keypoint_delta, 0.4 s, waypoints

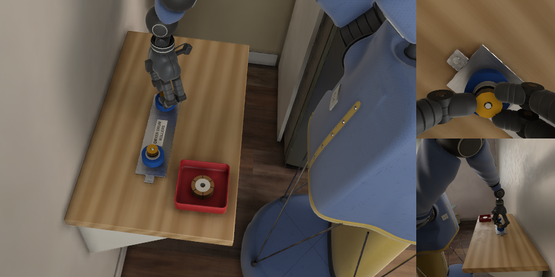R -70 918 806, 0 100 -1, 53 -1 -85, 15, tips 0 -20 158, 15 18 159, -15 18 159. Base. Camera 968, 5 81 58, 100 -6 0

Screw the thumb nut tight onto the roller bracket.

R501499499524500492478501512t500518490i500486493m500485492 B500500500
